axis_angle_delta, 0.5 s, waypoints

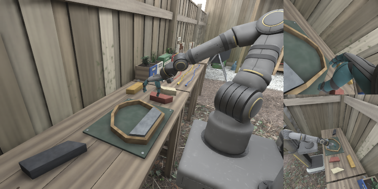R 409 -156 951, 13 -6 -99, 99 0 13, 60, tips 13 3 105, 18 76 106, 3 75 105. Base. Camera 143 494 1260, 40 -81 -42, -89 -45 3

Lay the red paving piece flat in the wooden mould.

position: 0.0 -0.2 -0.1; gripper: 6.0; thumb: 0.0 0.0 0.0; index: 0.0 0.0 0.0; middle: 0.0 -0.1 0.1
base: 2.8 -6.3 0.0
